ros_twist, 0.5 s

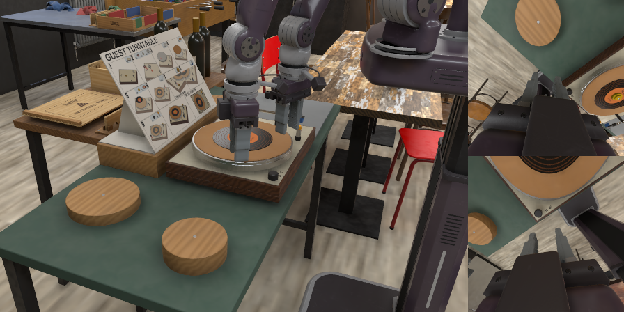R 285 227 201, 1 0 -100, -43 -90 0, 38. L 339 423 211, 1 0 -100, 56 -83 1, 32. Base. Camera 73 1175 608, 31 -83 -46, -93 -36 2

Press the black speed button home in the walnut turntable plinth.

finished: true
